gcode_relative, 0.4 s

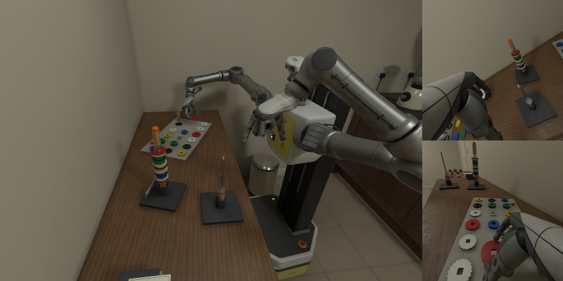R 481 -519 70, -33 37 -87, 77 64 -2, 31, tips 14 18 124, 16 81 124, 7 49 68, -11 46 60. L 401 334 383, 0 0 -100, -100 0 0, 73, tips 9 10 133, 17 -112 134, 7 -47 80, -10 -43 71. Base. Camera 691 834 710, -21 -83 -52, -97 23 2

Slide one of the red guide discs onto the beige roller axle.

T1 G91 G1 X5.6 Y83.5 Z36.9 A-0.3 B0.2 C3.1 S15.7
T2 G91 G1 X-0.2 Y0.4 Z-0.1 A0.0 B0.0 C0.0 S73.7
